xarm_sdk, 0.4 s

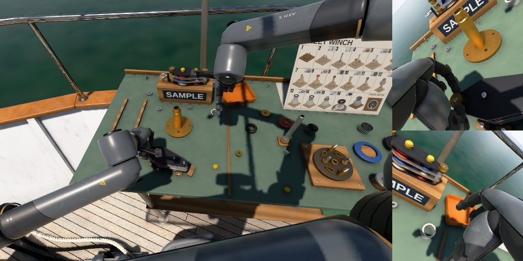R 580 -186 165, 0 0 -100, 91 -42 0, 71, tips 17 -13 122, 29 105 124, 6 44 75, -13 40 67. L 463 104 59, 0 2 -100, -99 15 1, 8, tips 19 -30 108, 26 -64 108, 6 -44 67, -13 -40 59. Base. Head -10 54. Camera 121 -12 610, 58 -10 -81, -17 -99 0
right.set_servo_cartesian([580.2, -186.0, 164.6, 180.0, 0.3, 65.2])
right.set_gripper_position(625)
right.move_thumb(16.6, -12.8, 121.8)
right.move_index(29.0, 105.0, 123.7)
right.move_middle(5.6, 43.7, 74.9)
right.move_ring(-13.1, 40.1, 66.5)
left.set_servo_cartesian([463.4, 103.6, 58.9, 179.7, 1.3, -98.6])
left.set_gripper_position(69)
left.move_thumb(19.4, -29.7, 107.6)
left.move_index(25.5, -63.8, 108.3)
left.move_middle(5.6, -44.3, 66.6)
left.move_ring(-13.3, -40.4, 59.1)
base.move(0.0, 0.0, 0.0)
head.move(-9.9, 54.0)

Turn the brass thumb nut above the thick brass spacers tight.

right.set_servo_cartesian([581.0, -186.6, 163.9, 180.1, 0.3, 65.2])
right.move_thumb(16.6, -12.9, 122.1)
right.move_index(28.7, 105.1, 123.7)
right.move_middle(5.6, 43.8, 75.6)
right.move_ring(-13.2, 40.1, 66.6)
left.set_servo_cartesian([463.4, 102.4, 57.7, 180.0, 1.2, -87.6])
left.set_gripper_position(0)
left.move_thumb(20.2, -47.9, 98.8)
left.move_index(24.5, -46.7, 98.7)
left.move_middle(5.6, -44.8, 63.6)
left.move_ring(-13.2, -41.3, 57.1)
